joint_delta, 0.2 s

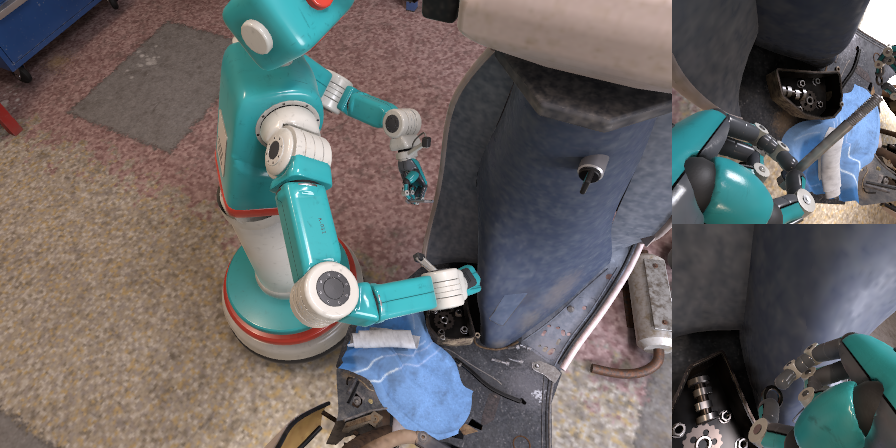R joints -24 72 18 101 100 -36 -21, 318 -306 471, -10 26 -96, 97 22 -4, 4, tips 12 20 72, 12 39 73, 4 29 43, -6 28 38, -14 27 35. L joints 51 13 -60 98 66 -62 91, 294 -133 515, -58 -80 -17, -55 23 80, 0, tips 11 -24 72, 12 -34 73, 4 -29 43, -6 -28 38, -14 -28 35. Torso joints 7. Camera 71 -689 1342, 7 56 -83, 96 -28 -11

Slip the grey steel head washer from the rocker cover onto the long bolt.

R456511604552510428617496t501506497i502494497m500500501r500500500l500500500 L506488492513438528496501t500495498i501505497m500500500r500500500l500500500
